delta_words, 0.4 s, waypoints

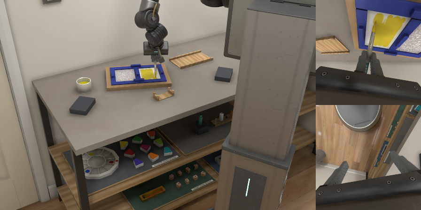R 498 715 1315, 0 100 0, -88 0 48, 110. L -13 766 1571, -3 83 56, -100 0 -6, 12. Base. Camera 1661, 0 55 84, 100 0 0

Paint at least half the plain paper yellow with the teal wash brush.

R left 1 L left 6 away 38 tipaway 0 close 12 B500500500
